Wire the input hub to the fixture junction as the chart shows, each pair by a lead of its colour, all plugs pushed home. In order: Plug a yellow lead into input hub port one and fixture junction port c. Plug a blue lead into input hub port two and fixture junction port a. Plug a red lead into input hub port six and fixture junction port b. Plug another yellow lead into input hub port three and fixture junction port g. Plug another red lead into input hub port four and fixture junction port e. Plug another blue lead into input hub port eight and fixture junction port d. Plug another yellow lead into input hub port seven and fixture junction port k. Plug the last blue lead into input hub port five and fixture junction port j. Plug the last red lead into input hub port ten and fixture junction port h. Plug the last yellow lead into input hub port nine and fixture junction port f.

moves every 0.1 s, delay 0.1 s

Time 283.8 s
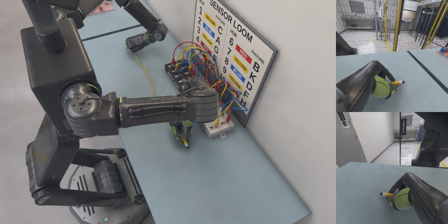C553 R519720381522576439406499465002t517534625i516558626m506544564r490541558l479540552e528643359 L455719528469576557588500547002t517467624i516443625m507456564r491459557l479460552e436638523

R499479503511512491500m500500501 L503479494500488485500i501505498
R500477504511512490500m500500501r500501500 L505476493501488485500m500500501l500500501
R501474504511512490500 L507473491501488486500
R502470505511512491500 L509470488501488486500
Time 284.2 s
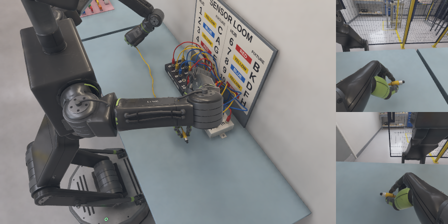C553 R519711383524582448403518484002t517534625i516559626m506544565r490542557l478541552e527633347 L457710526478582552576481562003t517467624i516442625m507455564r490457557l478459552e425632526

R502468506511512491500 L510467486501489486500
R503466506512512491500 L512465485500489485500t501494498
R504465506512512491500t502508498 L513464485500489485500e484485500
R505466506511512491500 L514465485501488486500e487485499
